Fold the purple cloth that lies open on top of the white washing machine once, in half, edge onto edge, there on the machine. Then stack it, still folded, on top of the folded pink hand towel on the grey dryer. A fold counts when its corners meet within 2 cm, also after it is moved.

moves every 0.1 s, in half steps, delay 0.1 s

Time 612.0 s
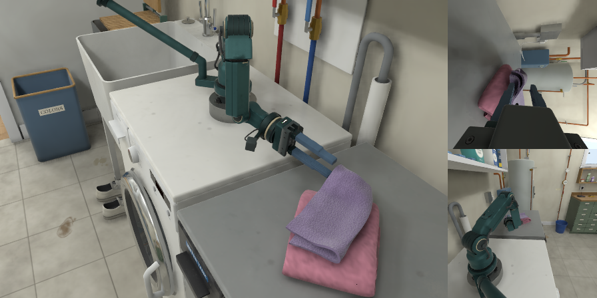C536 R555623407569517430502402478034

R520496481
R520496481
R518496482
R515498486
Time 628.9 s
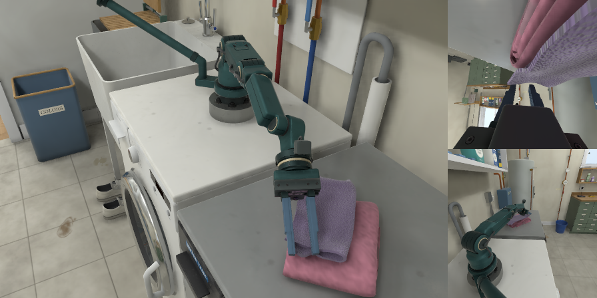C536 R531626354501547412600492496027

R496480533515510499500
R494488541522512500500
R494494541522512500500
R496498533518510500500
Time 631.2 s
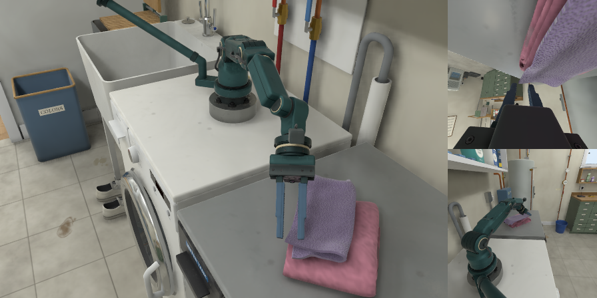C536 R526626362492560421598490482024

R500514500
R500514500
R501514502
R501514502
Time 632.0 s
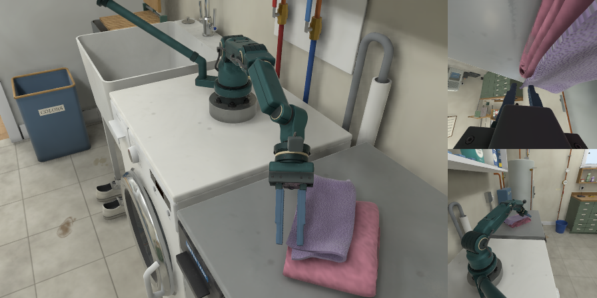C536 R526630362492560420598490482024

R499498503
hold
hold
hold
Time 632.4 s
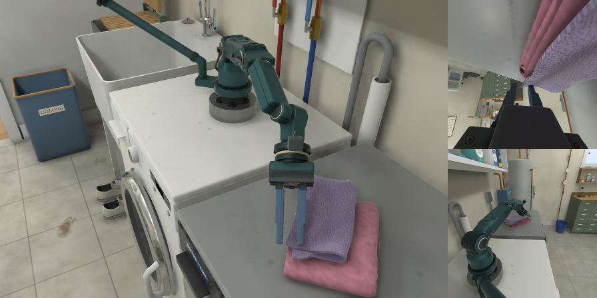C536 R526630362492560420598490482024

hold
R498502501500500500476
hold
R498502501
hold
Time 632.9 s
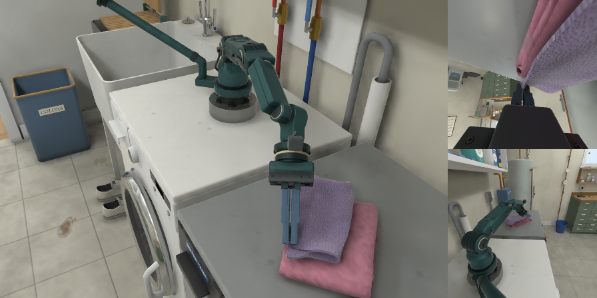C536 R526630362492560420598490482003

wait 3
R500500500
R500496500
R499492498
R500488496
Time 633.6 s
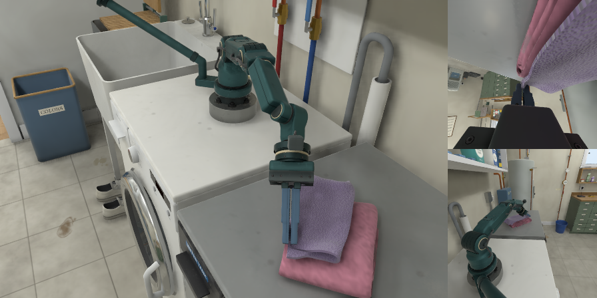C536 R526629362492560420598490482003

R502486490496498502500
R504488485495494503500
R505492482493492504500
R505496479493492504500
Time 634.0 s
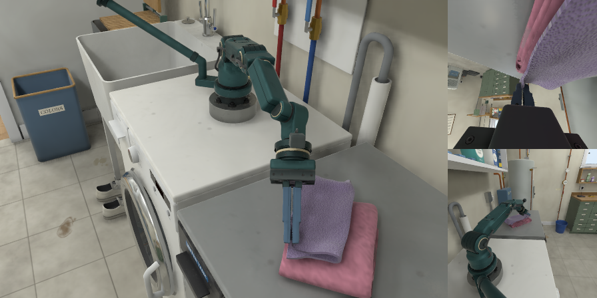C536 R527627361492559419598491484003

R507496479491492504500
R508498480490492503500
R507500483490494503500
R507500488494494501500
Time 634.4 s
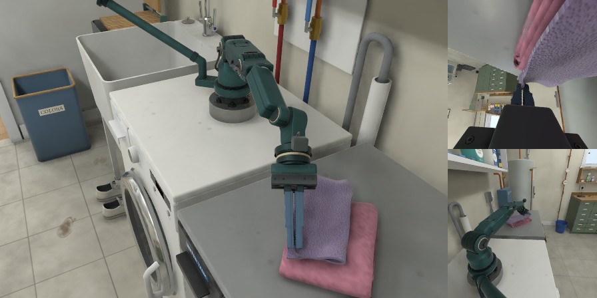C536 R528627357495554416599492489003

R505502491496496502500
hold
hold
R500500500
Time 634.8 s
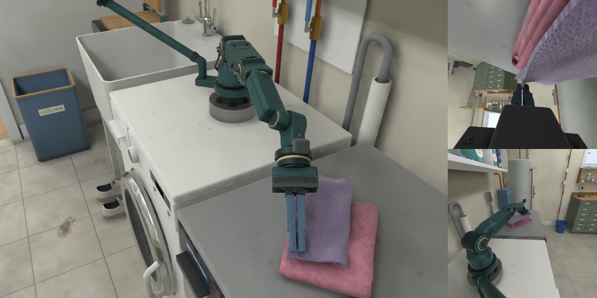C536 R528627356496552415599493491003

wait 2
R500502500
R500504500500500500510
R498504501500500500506
R497502499
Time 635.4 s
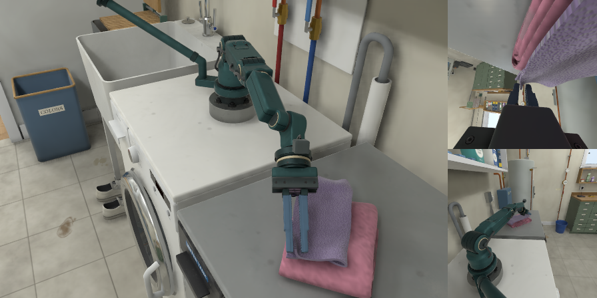C536 R528627356496552415599493491007

R496502500500500500506
R493502499500500500513
R492500502
R492498502500500500504
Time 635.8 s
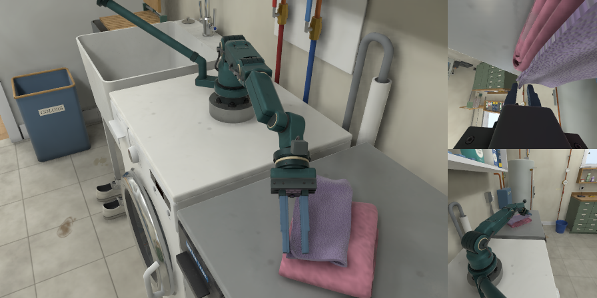C536 R527628356496552415599493491020

R495490503
R496482502500500500506
R499474507
R502468513504500503517
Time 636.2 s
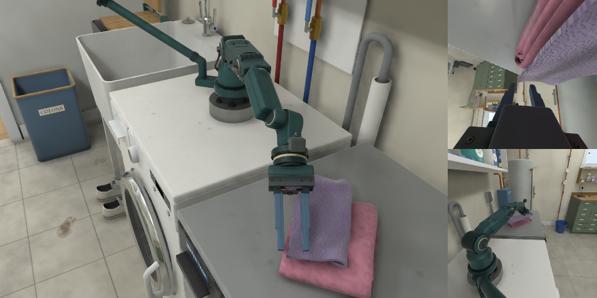C536 R527626356496552415599493491030

R508466525510500506500
R514466533515500508509
R516472537515500508500
R513480531512500507500
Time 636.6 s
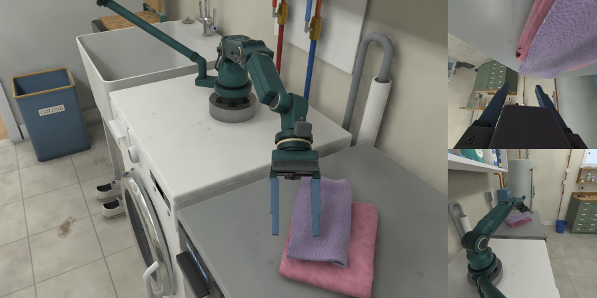C536 R528620361494557418600497491056

R507488519
hold
hold
hold
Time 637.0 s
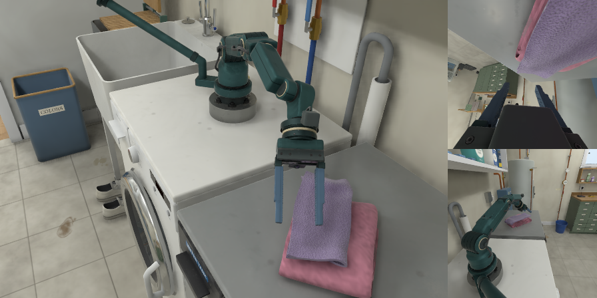C536 R529618364493560420600500491056

R501496511499496503503
R503490525500490504510
R508482547499482507500
R511478564498476510504
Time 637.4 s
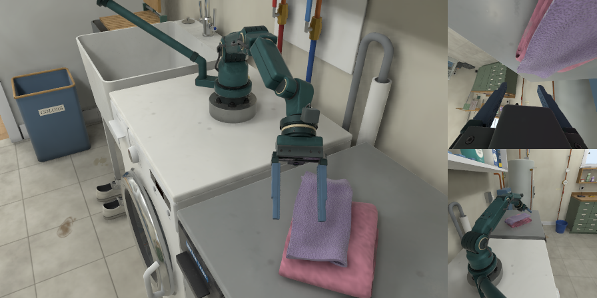C536 R530617367495560420600502496066

R515476580496470511500
R517478594496466511500
R520480604497464508500
R520484608496464504500
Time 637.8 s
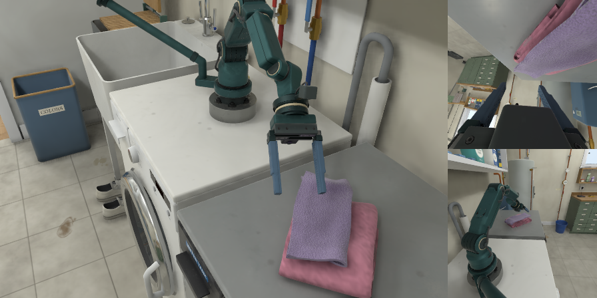C536 R532613380505558418599507512070

R521490610496464502500
R521496610495464498500
R521500610496466496500
R520504608496466491500
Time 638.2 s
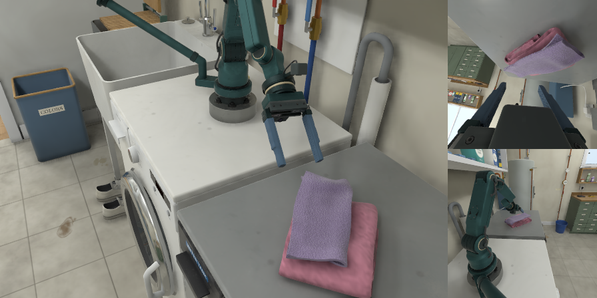C536 R536610401525555420593509535070

R520506604498468487500
R519508598500470487500
R517508581500478487500
R511506559502484490500
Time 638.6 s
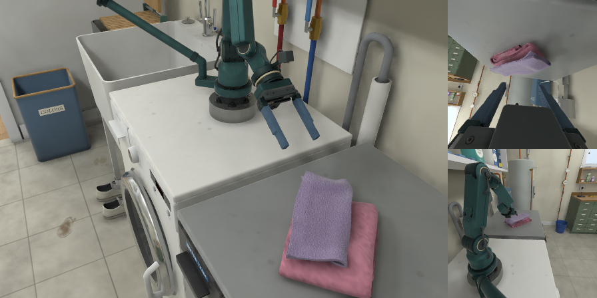C536 R539611416540551424587503549070

R508504534501490493500
R503502516
hold
hold
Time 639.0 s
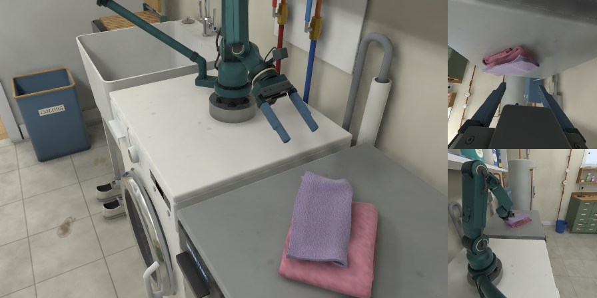C536 R540611422547550427584500554070

hold
R498516501497494499491
R498534505495488498475
R495558512490480494500
R495574516488474490495
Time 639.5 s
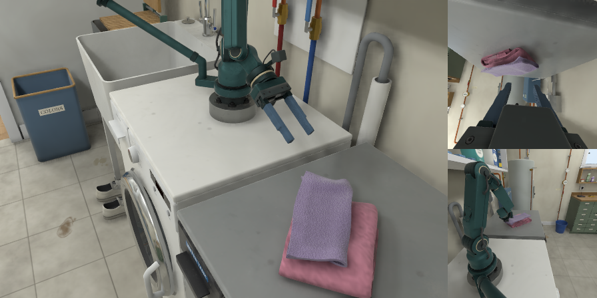C536 R540613422549549428583500556045

R495580513488472488500
R500578509488474488500
R504570503488478490500
R505564497491480491500
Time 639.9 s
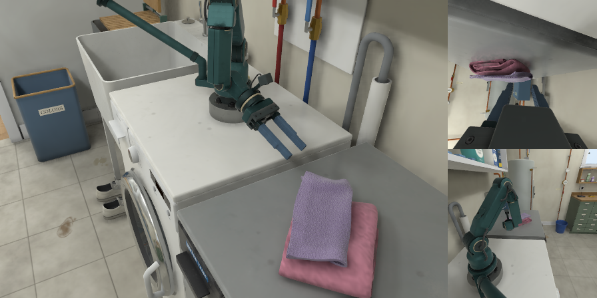C536 R539626424563540433573500568040

R511550490
R519536484496492497500
R523520480
R525510479
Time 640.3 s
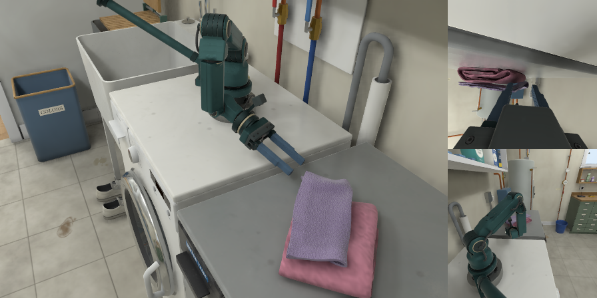C536 R542636423570534438566500575040

R522502480
R519494484
R513486489
R506480495
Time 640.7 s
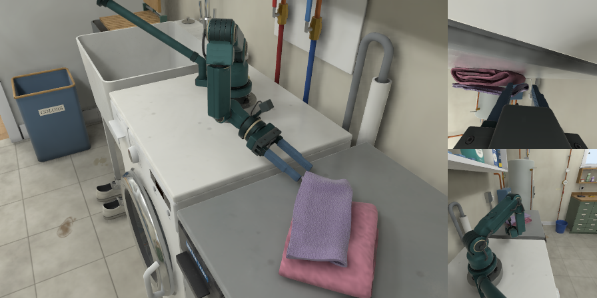C536 R545636419570534438566500575040

R503476496
R502476499
R502480499
R502484499
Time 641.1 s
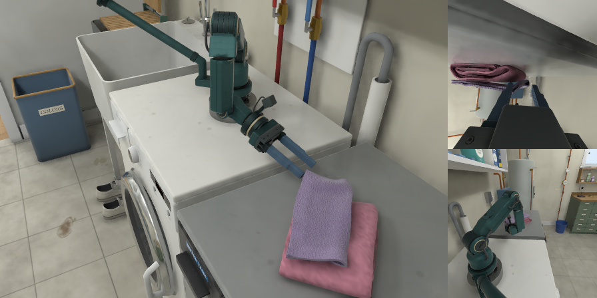C536 R546632419570535438566500575040

hold
hold
hold
hold
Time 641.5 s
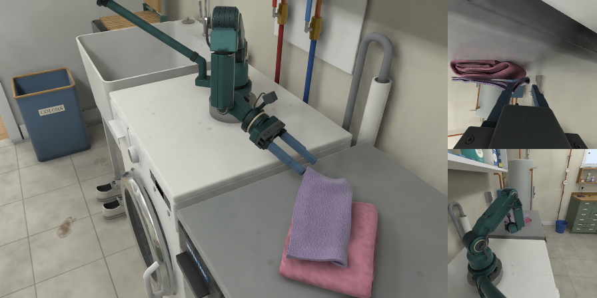C536 R546631419570534438566500575040

R498500501
hold
R497500504
R497500504
R496500504
R496500504
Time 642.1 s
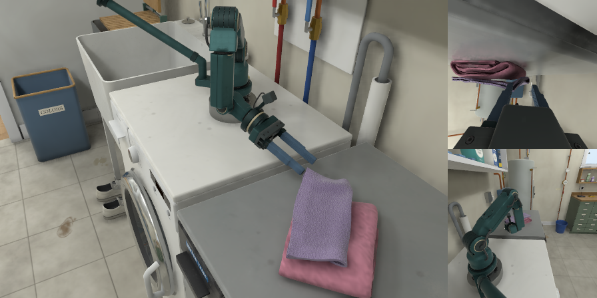C536 R546631419570534438566500575040

R492500506
R491500509
R489498510
R488498512502500499503
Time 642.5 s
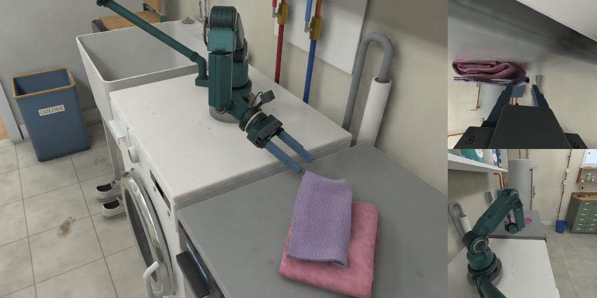C536 R544631420570534438566500575040

R486494512502502499500
R486490512503504501500
R486482512504508503500
R487476509504510504508
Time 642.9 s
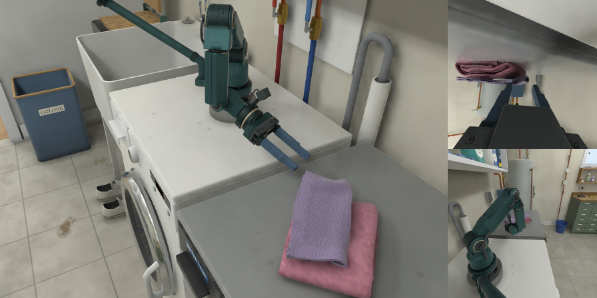C536 R542630422570535437567500574043

R488470508505512506500
R491466504505514506505
R492462502507516505500
R494462501507516505505
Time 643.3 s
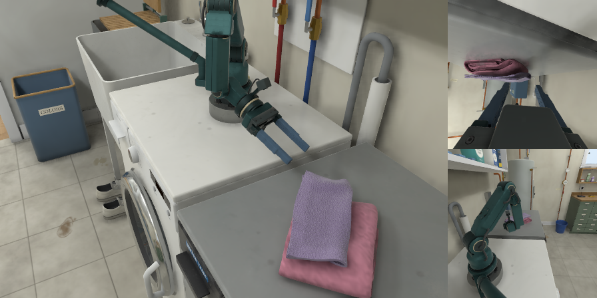C536 R540625424564539434572500570056

R496460497507516505500
R498460496508516507505
R499462494508516507500
R501466493507514505500
